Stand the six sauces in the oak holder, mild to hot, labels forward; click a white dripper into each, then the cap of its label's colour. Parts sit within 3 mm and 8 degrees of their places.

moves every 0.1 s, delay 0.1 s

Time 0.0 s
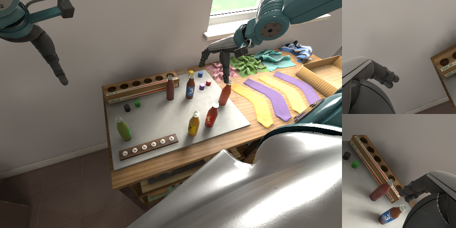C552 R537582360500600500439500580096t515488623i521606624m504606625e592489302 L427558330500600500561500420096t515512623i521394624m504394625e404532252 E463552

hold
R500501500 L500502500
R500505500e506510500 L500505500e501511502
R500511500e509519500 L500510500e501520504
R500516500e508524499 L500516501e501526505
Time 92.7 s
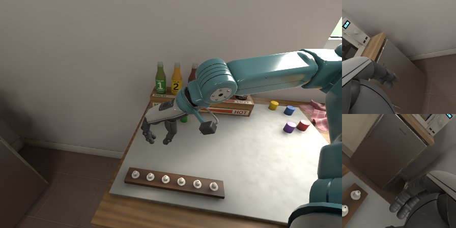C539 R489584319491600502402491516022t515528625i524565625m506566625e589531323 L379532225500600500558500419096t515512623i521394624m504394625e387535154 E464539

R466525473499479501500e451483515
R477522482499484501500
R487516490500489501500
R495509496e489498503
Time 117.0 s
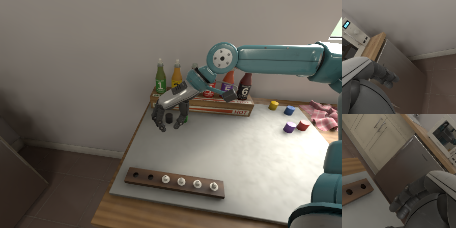C539 R498579326490599498403490480023t515528624i524566625m507566625e596531318 L379532225500600500558500419096t515512623i521394624m504394625e386535154 E464539

R495529454499482500500
R496528461499484500500
R497523473500489500500
R498517485500493500500
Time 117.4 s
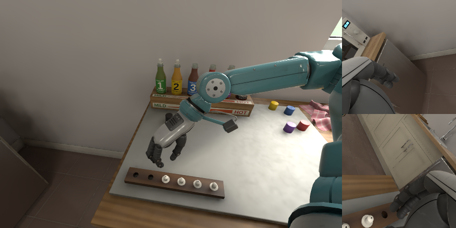C539 R496591307491599496411490455023t515528624i524566625m507566625e591531322 L379532225500600500558500419096t515512623i521394624m504394625e387535154 E464539

R500509494
hold
hold
R500500501500499500500
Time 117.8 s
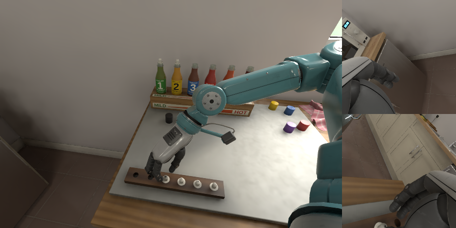C539 R496595303491599495414490450023t515528624i524566625m507566625e589532323 L379532225500600500558500419096t515512623i521394624m504394625e387535154 E464539

hold
hold
hold
R500506500
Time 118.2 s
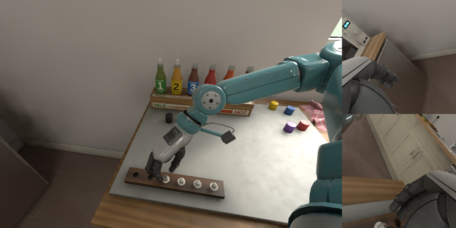C539 R496595303491599495415490449023t515528624i524566625m507566625e588532323 L379532225500600500558500419096t515512623i521394624m504394625e387535154 E464539

R500513500499501500500
R500517500
R500515500e494499503
R500509500
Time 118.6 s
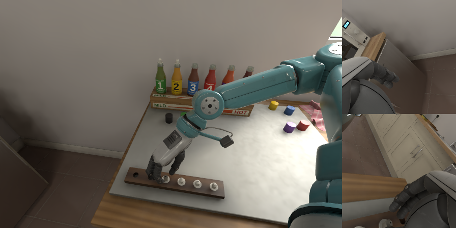C539 R496600303491599494414489450023t515528624i524566625m507566625e588533324 L379532225500600500558500419096t515512623i521394624m504394625e387535154 E464539

R500503500
hold
Rt500503500i500497500m500497500
Rt500505500i500495500m500495500
Ri500495500m500495500
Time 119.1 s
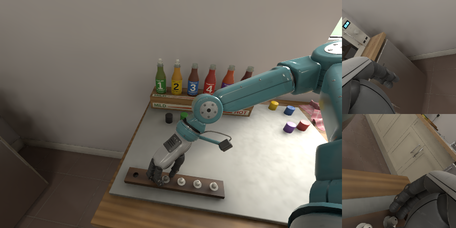C539 R496602303491599494414489450022t515528624i524566625m507566625e587532324 L379532225500600500558500419096t515512623i521394624m504394625e387535154 E464539

Rt500504500i500494500m500494500
Rt500504500i500494500m500494500
Rt500504500i500494500m500494500
Rt500504500i500494500m500494500
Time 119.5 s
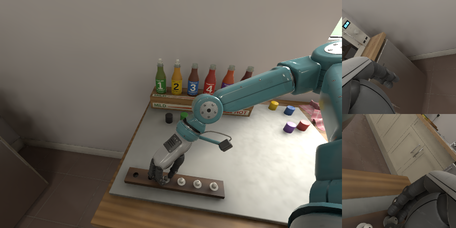C539 R496602303491599494414489450010t515533624i524559626m507559626e587532324 L379532225500600500558500419096t515512623i521394624m504394625e387535154 E464539

Rt500499500i500494500m500499500
Rt500503499i500498499m500498499
Rt501507498i499498499m499497498
Rt501511496i499498498m499495497
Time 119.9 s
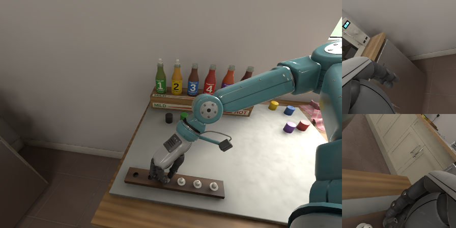C539 R496602303491599494414489450006t515533625i524553626m507556626e587532324 L379532225500600500558500419096t515512623i521394624m504394625e387535154 E464539

Rt501509498i499498499m500496498
Ri499497499m500496498
Rt500507498
Ri499496499
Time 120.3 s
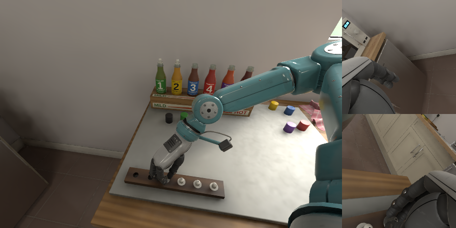C539 R496602303491599494414489450004t516536624i524555626m506555625e587532324 L379532225500600500558500419096t515512623i521394624m504394625e387535154 E464539

hold
hold
R500494500
R500486502
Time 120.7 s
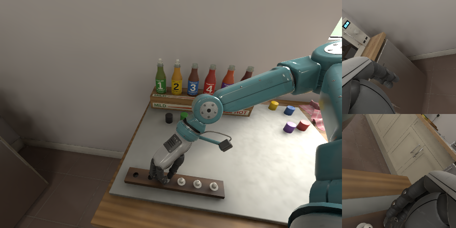C539 R496602303491599494414489450004t516536624i524554626m506555625e587532324 L379532225500600500558500419096t515512623i521394624m504394625e387535154 E464539

R503479509500504500500
R506475519501509500500
R510472531500512500500
R512470540500514500500
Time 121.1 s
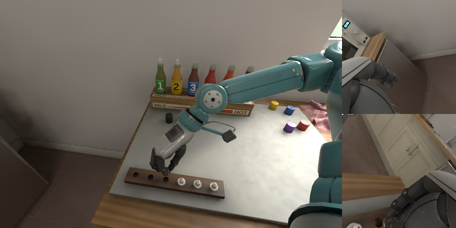C539 R497594307491599495411489455004t516536624i524554626m506555625e591531322 L379532225500600500558500419096t515512623i521394624m504394625e387535154 E464539

R513471545500516500500
R514472546500517500500t499508497i499496498m500495498
R514473547500517500500t499509497i499495498
R514474547500518500500t500510497
